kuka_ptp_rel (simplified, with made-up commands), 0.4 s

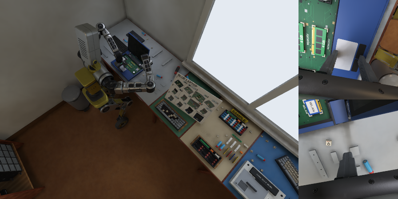R joints 87 43 -86 105 82 -89 -29, 463 -170 80, 13 0 -99, 99 1 13, 0. L joints 104 24 -111 128 91 -70 12, 290 58 39, 0 1 -100, -100 -1 0, 50. Torso joints 292. Base. Camera -80 -847 1268, 26 32 -91, 75 -66 -2

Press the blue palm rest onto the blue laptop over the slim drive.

R: PTP_REL {A1 0.02, A2 -0.09, A3 -0.01, A4 -0.02, A5 -0.01, A6 -0.04, A7 0.06}
L: PTP_REL {A1 0.13, A2 1.25, A3 -0.32, A4 0.90, A5 -0.34, A6 0.03, A7 -0.32}
L: GRIP(49.8)
